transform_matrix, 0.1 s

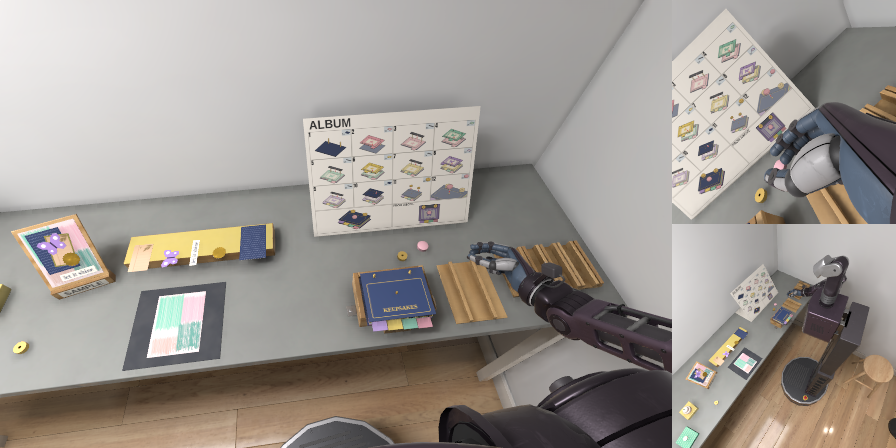R 398 -391 974, 62 73 -29, 67 -68 -28, 12, tips 13 27 105, 20 52 106, 6 51 105, -8 34 55, -18 33 50. Base. Camera 121 -22 1575, 57 -14 -81, -24 -97 0
matrix: 0.403 0.675 0.618 0.398 0.027 -0.684 0.729 -0.391 0.915 -0.277 -0.294 0.974; gripper: 0.012; thumb: 0.013 0.027 0.105; index: 0.020 0.052 0.106; middle: 0.006 0.051 0.105; ring: -0.008 0.034 0.055; little: -0.018 0.033 0.050
base: 0.000 0.000 0.000

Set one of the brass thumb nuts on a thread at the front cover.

matrix: 0.439 0.799 0.410 0.411 0.206 -0.534 0.820 -0.349 0.875 -0.276 -0.399 0.970; index: 0.020 0.052 0.105; middle: 0.005 0.052 0.104
